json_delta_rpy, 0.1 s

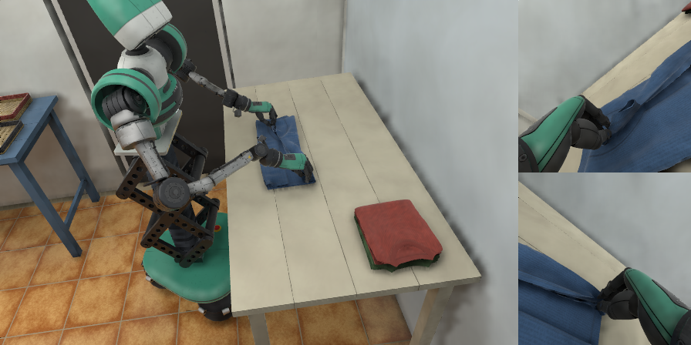R 549 -115 830, 33 5 -94, 93 14 33, 0, tips 15 41 125, 21 54 126, 5 51 126, -13 48 122, -28 50 110. L 421 221 840, 33 4 -94, -93 -13 -33, 0, tips 14 -41 124, 21 -53 126, 2 -48 125, -13 -48 122, -28 -50 110. Base. Camera 530 -1162 1751, -11 76 -65, 99 5 -11

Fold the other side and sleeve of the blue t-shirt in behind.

{"right": {"position": {"x": -1.7, "y": 0.4, "z": 0.2}, "rotation": {"roll": -0.1, "pitch": 0.8, "yaw": 0.0}, "grip": 0.22, "thumb": {"thumb_x": -0.8, "thumb_y": -18.0, "thumb_z": 3.0}, "index": {"index_x": -0.5, "index_y": 9.0, "index_z": -1.0}, "middle": {"middle_x": 0.0, "middle_y": 4.3, "middle_z": -0.1}, "ring": {"ring_x": 1.0, "ring_y": 9.2, "ring_z": -0.8}, "little": {"little_x": 0.7, "little_y": 8.2, "little_z": 0.3}}, "left": {"position": {"x": -1.5, "y": -0.3, "z": 0.3}, "rotation": {"roll": -0.3, "pitch": 0.9, "yaw": 0.0}, "grip": 0.20, "thumb": {"thumb_x": -0.9, "thumb_y": 15.6, "thumb_z": 1.9}, "index": {"index_x": 0.1, "index_y": -9.6, "index_z": 1.0}, "middle": {"middle_x": 0.2, "middle_y": -6.7, "middle_z": -0.1}, "ring": {"ring_x": 1.0, "ring_y": -10.2, "ring_z": 0.2}, "little": {"little_x": 2.5, "little_y": -3.2, "little_z": -0.8}}}
